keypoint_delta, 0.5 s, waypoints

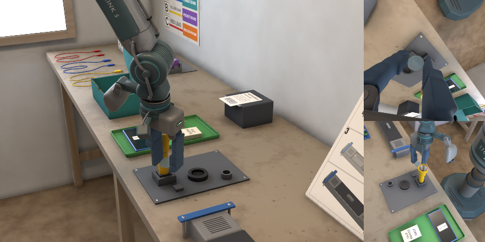R -63 496 903, 0 98 21, -81 -12 57, 36. Camera 590, -1 41 91, 100 2 0

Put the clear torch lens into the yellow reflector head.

R504419542483502488476504455
